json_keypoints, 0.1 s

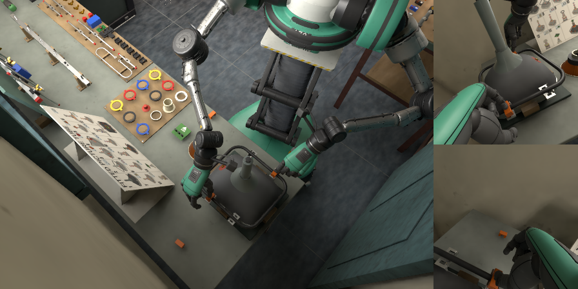R 668 -69 113, 9 27 -96, 96 -28 1, 19, tips 16 23 124, 15 72 125, 7 43 74, -10 41 66, -21 39 60. L 442 111 112, -4 -26 -96, -96 29 -4, 22, tips 15 -21 124, 15 -74 125, 6 -43 74, -10 -40 66, -22 -39 60. Base. Camera 931 112 1152, -40 -20 -90, -44 90 0
{"right": {"points": [657.7, -102.1, 228.4, 649.1, -63.9, 113.3, 686.9, -75.1, 113.5], "thumb": [15.7, 23.2, 123.7], "index": [15.4, 72.1, 125.3], "middle": [6.5, 43.2, 73.9], "ring": [-9.7, 40.5, 65.6], "little": [-21.0, 38.8, 59.6]}, "left": {"points": [446.8, 143.0, 227.8, 421.6, 117.5, 111.4, 461.8, 105.5, 112.9], "thumb": [15.1, -21.5, 124.4], "index": [15.1, -73.7, 125.3], "middle": [5.8, -43.2, 73.8], "ring": [-9.7, -40.4, 65.8], "little": [-21.7, -39.1, 59.9]}, "base": [0.0, 0.0, 0.000]}

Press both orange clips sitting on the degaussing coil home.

{"right": {"points": [659.3, -101.8, 207.5, 649.6, -63.8, 92.2, 689.2, -75.7, 92.3], "thumb": [15.5, 21.6, 124.5], "index": [15.4, 71.1, 125.3], "middle": [6.5, 43.3, 74.1], "ring": [-9.8, 40.2, 65.9], "little": [-20.7, 38.7, 59.6]}, "left": {"points": [448.4, 142.9, 207.1, 419.1, 118.4, 91.5, 459.1, 106.4, 91.4], "thumb": [15.3, -21.3, 124.5], "index": [15.3, -72.3, 125.7], "middle": [5.7, -43.2, 73.9], "ring": [-9.8, -40.1, 65.3], "little": [-21.5, -39.1, 60.1]}, "base": [0.0, 0.1, 0.000]}
